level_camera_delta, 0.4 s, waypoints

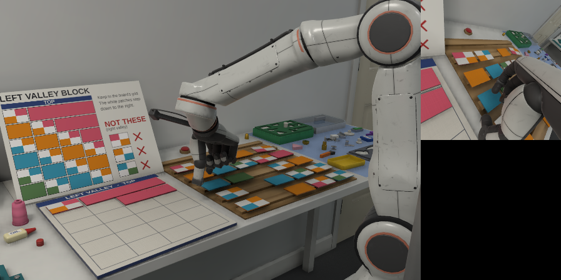R -7 430 1040, -4 100 9, 34 -7 94, 33, tips 22 29 161, 22 105 162, 9 62 105, -14 57 94, -30 56 84. Base. Camera 479, 1 30 96, 100 -2 0

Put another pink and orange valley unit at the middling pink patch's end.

R589501517496567498501t501499500i500500500m500500500r500500500l500500500 B500500500
